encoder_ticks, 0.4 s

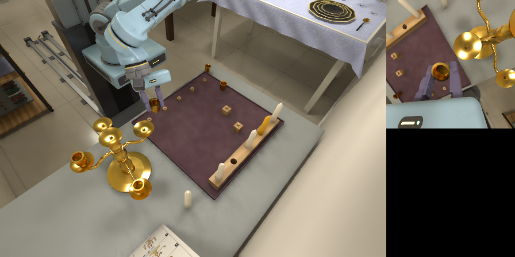R joints -32 62 -95 109 -66 -82 -41, 583 -185 229, 49 -18 -85, -33 -94 0, 28. Torso joints 480. Camera 942 -390 684, -39 42 -82, 72 70 2
1683,2755,972,3293,1297,1116,1580,28,480

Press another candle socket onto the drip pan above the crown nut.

1822,2714,990,3187,1275,1077,1588,0,480
